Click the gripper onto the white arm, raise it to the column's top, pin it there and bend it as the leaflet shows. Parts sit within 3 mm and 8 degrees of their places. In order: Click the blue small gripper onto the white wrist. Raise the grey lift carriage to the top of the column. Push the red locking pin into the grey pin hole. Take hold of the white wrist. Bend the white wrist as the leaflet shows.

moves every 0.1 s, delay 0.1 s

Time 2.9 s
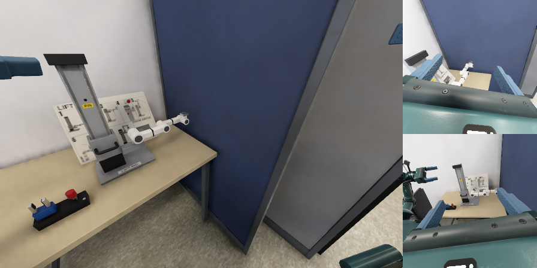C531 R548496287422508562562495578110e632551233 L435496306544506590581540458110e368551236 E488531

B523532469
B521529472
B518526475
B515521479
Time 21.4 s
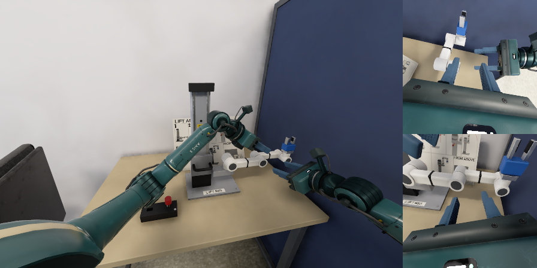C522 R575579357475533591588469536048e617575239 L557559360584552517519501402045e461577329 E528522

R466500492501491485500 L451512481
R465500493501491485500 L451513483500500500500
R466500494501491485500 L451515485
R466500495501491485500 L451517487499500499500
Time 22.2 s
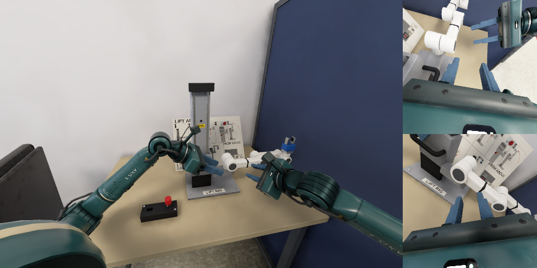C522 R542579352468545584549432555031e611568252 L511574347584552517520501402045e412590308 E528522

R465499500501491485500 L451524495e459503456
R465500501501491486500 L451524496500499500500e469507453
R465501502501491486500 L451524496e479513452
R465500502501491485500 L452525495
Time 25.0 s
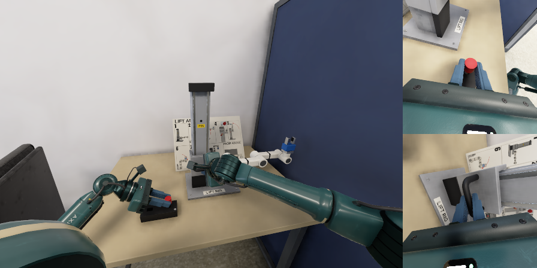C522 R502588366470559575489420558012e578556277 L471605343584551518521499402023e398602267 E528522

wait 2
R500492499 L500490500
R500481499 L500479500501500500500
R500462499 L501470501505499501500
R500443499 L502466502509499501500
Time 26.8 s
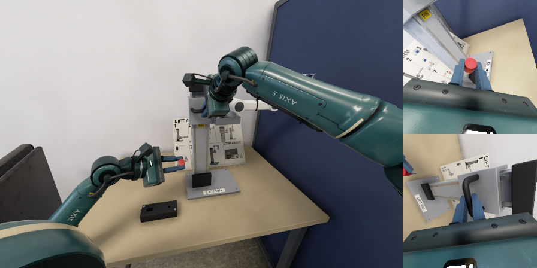C522 R502527365470561574488421560012e568522276 L486566350578525557528568432023e401601279 E528522

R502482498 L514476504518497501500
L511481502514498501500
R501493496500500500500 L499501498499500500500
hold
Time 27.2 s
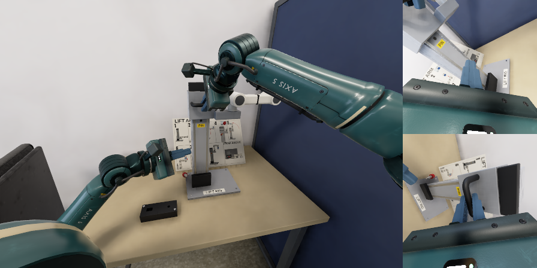C522 R502523365471561573488421561012e566520275 L491557352576511564529583452000e404602283 E528522

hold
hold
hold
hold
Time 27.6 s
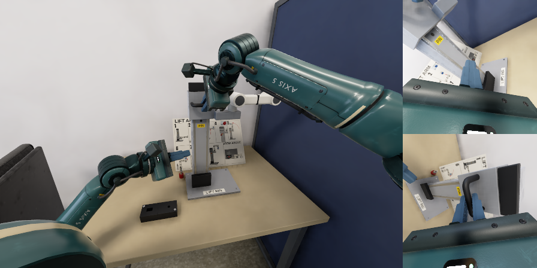C522 R502523365471562573488422561012e566520275 L490559352577514563529580448000e403602283 E528522

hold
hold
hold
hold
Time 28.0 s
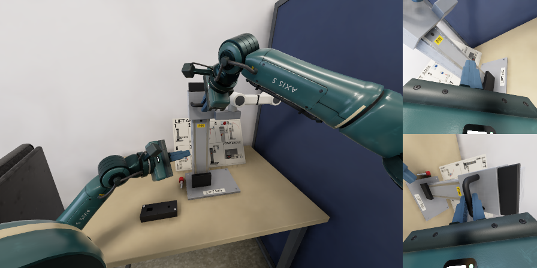C522 R502523365471562573488422561012e566520275 L490559352577514563529580448000e403602283 E528522

hold
L495498504496499499500
L490496511492498498500
L486495517488496498500
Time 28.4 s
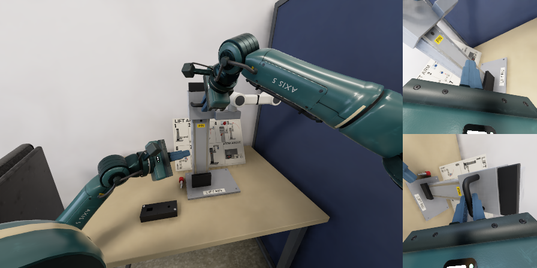C522 R502523365471562573488422561012e566520275 L488559353576516563530577444000e403600285 E528522

L483496522485495498533
L480497523483494498500
L480499522483494497500
L481500521483494497500
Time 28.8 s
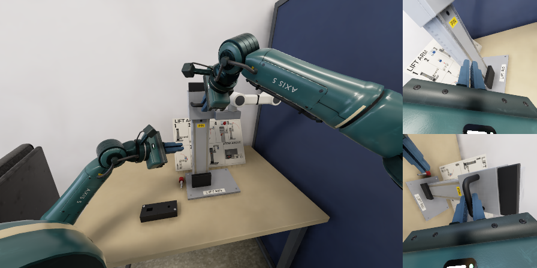C522 R502523365471562573488422561012e566520275 L482557362572527564536564432010e401595291 E528522

L481501520483493498500
L482502518483493498500
L483503518483493498500
L485503517484492498500
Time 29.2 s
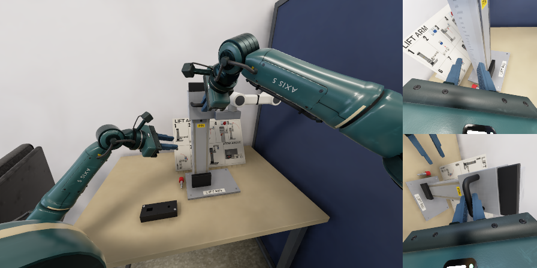C522 R502523365471562573488422561012e566520275 L473559373567542561547540421033e398585298 E528522

L485504516484492498500
L486505514484492499500
L487505514484492499500
L489506513484491499500
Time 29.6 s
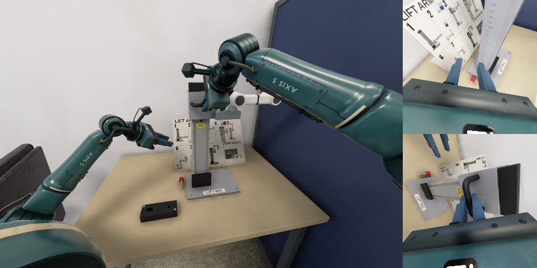C522 R502523365471562573488422561012e566520275 L467561380562554557556520420033e397578302 E528522

L490507512484491499500
L491508511484491499500
L493508510484491499500
L494509508484491500500
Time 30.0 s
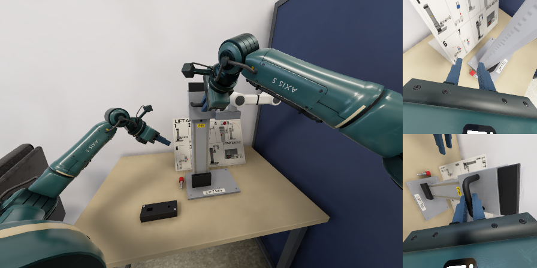C522 R502523365471562573488422561012e566520275 L462565387555568548568497427033e399570308 E528522

L495510507485491500500
L497512506485491501500
L498512504485490501500
L499513503485490501500
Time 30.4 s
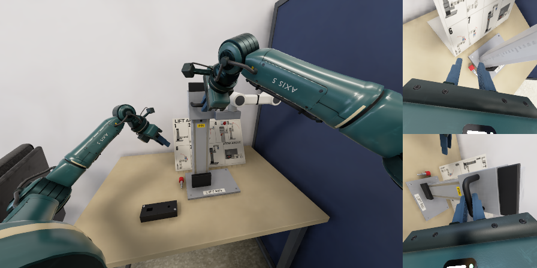C522 R502523365471562573488422561012e566520275 L460571390549579538578480440033e404569314 E528522

L500514502485490501500
L503515501485490502500
L504516500485490502500
L505517499485490502500
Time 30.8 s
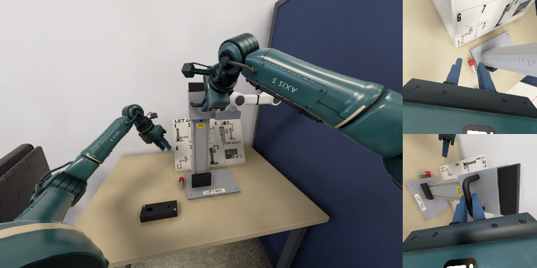C522 R502523365471562573488422561012e566520275 L460577392543586526585470456033e410569318 E528522

L506518497485490503500
L508518495485489503500
L510519494486489503500
L512521493486490503500
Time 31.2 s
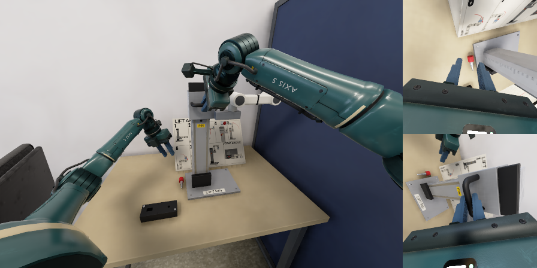C522 R502523365471562573488422561012e566520275 L463587391537593510592465482033e418569323 E528522

L513522491486490504500e513501506
L514522490486489504500e511500505
L515522489486490504500e511499505
L514519490489492503500e510501504
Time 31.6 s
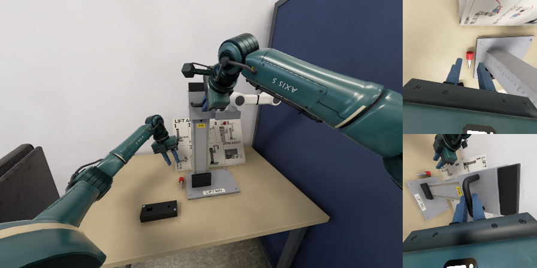C522 R502523365471562573488422561012e566520275 L469598387531595494595469504033e424570326 E528522

L510513493492494502500
L505506495496497501500
hold
hold
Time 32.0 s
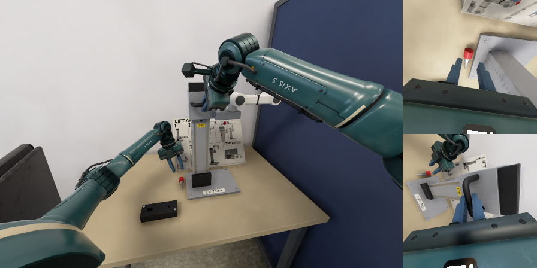C522 R502523365471562573488422561012e566520275 L473603385529595486595472514033e426571326 E528522

L500499499
hold
hold
L500497499
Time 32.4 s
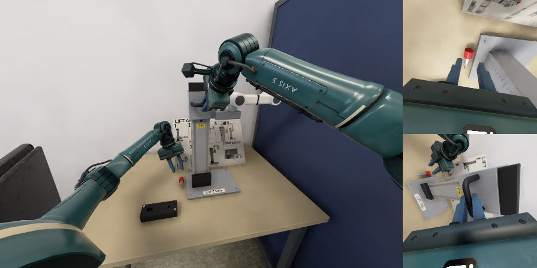C522 R502523365471562573488422561012e566520275 L473603385529595486595472514033e426571326 E528522

L500497498
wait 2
L500498499
hold
L501504499
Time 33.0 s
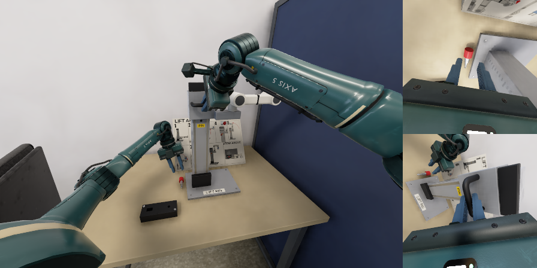C522 R502523365471562573488422561012e566520275 L473603385530595487595472514033e426571326 E528522

L502513498500499500500
L504521498
L505524497
L506523496
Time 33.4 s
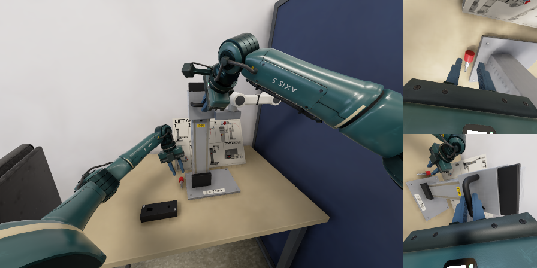C522 R502523365471562573488422561012e566520275 L474610385530595487595472515033e426574325 E528522

L506518497501500500500
L504511497
L502504498
hold
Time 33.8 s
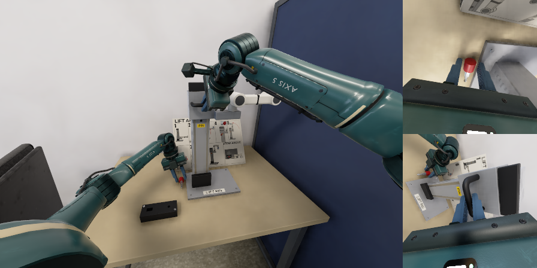C522 R502523365471562573488422561012e566520275 L476617384529595487595472515033e427576324 E528522

L500500499500500500467
hold
hold
hold
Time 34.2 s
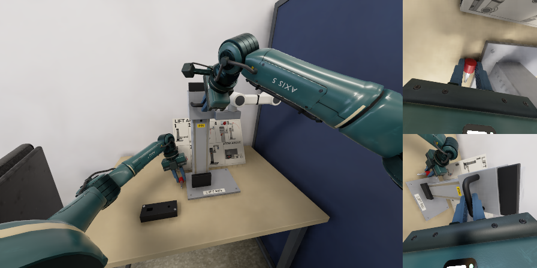C522 R502523365471562573488422561012e566520275 L476617384530595487595472515024e427576324 E528522

hold
hold
L496489500
L491478500501501500500
L490468495502505499500
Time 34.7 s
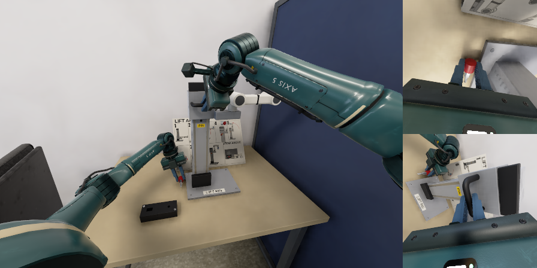C522 R502523365471562573488422561012e566520275 L474613384530595487595472514023e425575325 E528522

L491465489503511497500
L495469480504518496500
L498475473506522495500e477491492
L500478470507524494500e476490491
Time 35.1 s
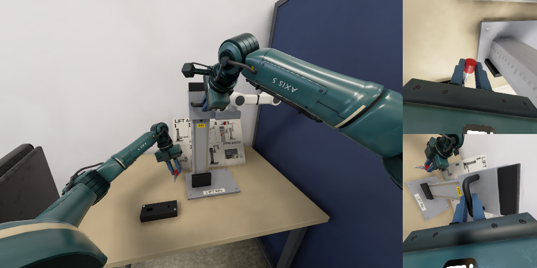C522 R502523365471562573488422561012e566520275 L472601378531594486595468493023e420572323 E528522

L501478470507525494500e481494491
L502477472507525495500e484492492
L502477472508524495500e482487492
L502477473509524494500e483487492
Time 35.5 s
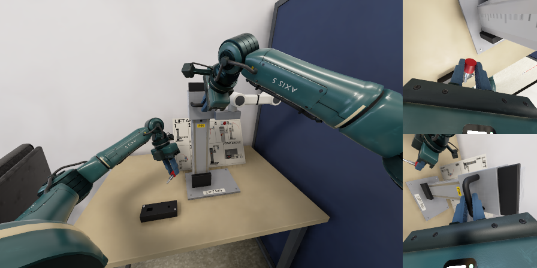C522 R502523365471562573488422561012e566520275 L472591364533593486580464451023e409566318 E528522

L503478474509524495500e487491493
L503478475510524495500
L503478475511523495500
L504478476511522495500
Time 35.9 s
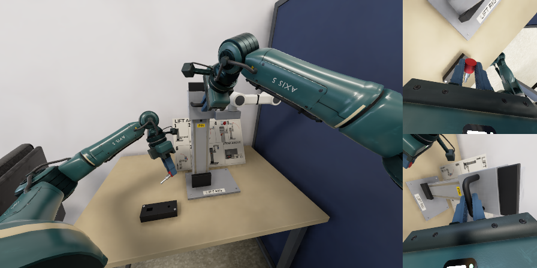C522 R502523365471562573488422561012e566520275 L473583355535593488557469424023e404563316 E528522

L505478478512522495500
L505477480513522495500
L505477481513522495500
L506478482514521495500
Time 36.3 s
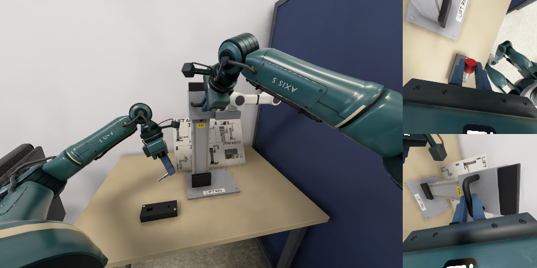C522 R502523365471562573488422561012e566520275 L476572344538592494522484404023e400560313 E528522

L507478484516520495500
L508478486516519495500
L509479488517519494500
L510479490518518493500
